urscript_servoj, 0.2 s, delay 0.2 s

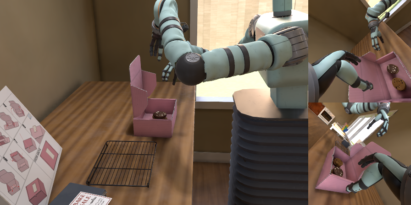R joints 21 47 -12 116 102 -62 -17, 456 -155 949, 22 43 -88, 40 78 48, 66, tips 13 0 105, 18 78 106, 3 79 105. L joints 77 41 -39 105 106 -98 33, 489 23 1107, 13 3 -99, -38 92 -2, 66, tips 12 0 104, 18 -79 106, 3 -79 105. Torso joints 255. Base. Camera 327 1194 1378, 14 -92 -37, -99 -14 -3
servoj([0.3579, 0.8116, -0.2053, 2.0208, 1.7863, -1.0837, -0.2982]) # right
rq_move(48) # right
set_thumb([0.013, 0.000, 0.105]) # right
set_index([0.018, 0.078, 0.106]) # right
set_middle([0.003, 0.079, 0.105]) # right
servoj([1.3519, 0.7173, -0.6744, 1.8334, 1.8468, -1.7035, 0.5690]) # left
rq_move(45) # left
set_thumb([0.012, 0.000, 0.104]) # left
set_index([0.018, -0.079, 0.106]) # left
set_middle([0.003, -0.079, 0.105]) # left
set_torso([0.255])
set_base([0.000, 0.000, 0.0000])

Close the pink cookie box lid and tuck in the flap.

servoj([0.2435, 0.4594, -0.2318, 2.1099, 1.3322, -0.8121, -0.2434]) # right
rq_move(47) # right
set_index([0.018, 0.077, 0.106]) # right
servoj([1.4741, 0.5441, -0.6093, 1.3689, 1.9442, -1.7561, 0.0271]) # left
set_thumb([0.012, 0.001, 0.104]) # left
set_base([0.000, 0.000, 0.0001])
